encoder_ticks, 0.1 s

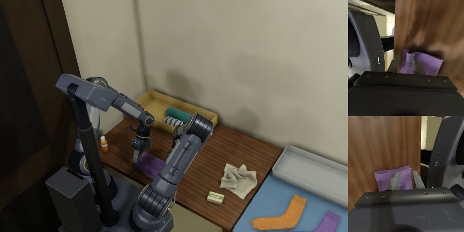R joints -5 44 16 106 -20 66 -50, 333 -86 48, -45 0 -89, -89 1 45, 36. L joints -6 39 7 110 -18 64 -57, 325 130 47, -46 0 -89, 89 4 -46, 36. Torso joints 493. Base. Camera -607 -828 1376, 62 47 -63, 57 -82 -5
1988,2544,2230,3257,1815,2801,1475,36,1978,2492,2128,3301,1848,2779,1394,36,493,0,0,2048

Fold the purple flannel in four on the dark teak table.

1988,2496,2236,3281,1814,2801,1475,36,1953,2454,2123,3320,1855,2771,1449,36,493,0,0,2048
